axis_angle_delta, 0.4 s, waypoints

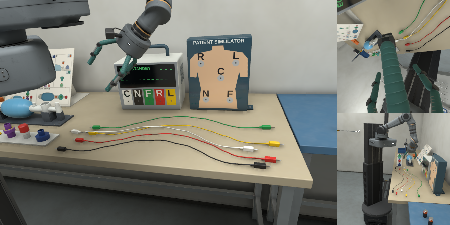R 324 219 214, -55 46 -70, 54 -44 -72, 128. Base. Camera 128 -581 432, 43 79 -43, 86 -51 -8

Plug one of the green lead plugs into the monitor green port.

position: 0.3 0.4 -2.5; rotation: 0.59 -0.79 0.16 0.6; gripper: 8.4
base: 0.0 0.0 0.0
